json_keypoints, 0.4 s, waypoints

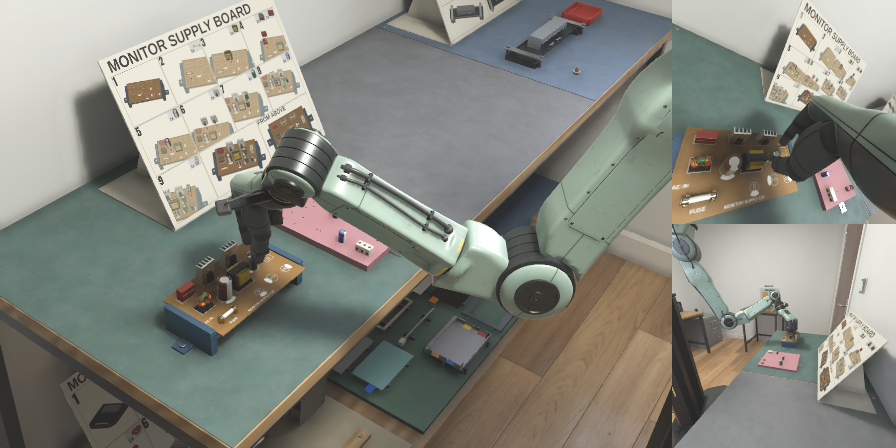R 621 -118 88, 2 -5 -100, 43 -90 6, 11, tips 19 35 149, 21 78 150, 8 52 83, -14 48 78. Camera 479 887 876, 2 -81 -59, -100 -6 6
{"arm": {"points": [618.2, -111.4, 208.3, 614.4, -103.8, 87.6, 627.7, -131.3, 89.4], "thumb": [19.0, 35.3, 148.6], "index": [20.6, 78.0, 150.0], "middle": [8.2, 52.0, 82.9], "ring": [-13.6, 48.0, 77.6]}}

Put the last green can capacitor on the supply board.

{"arm": {"points": [606.8, -127.3, 244.0, 602.4, -120.3, 123.3, 618.6, -146.3, 125.1], "thumb": [19.1, 34.8, 148.6], "middle": [8.2, 51.3, 87.0], "ring": [-13.3, 48.5, 79.2]}}
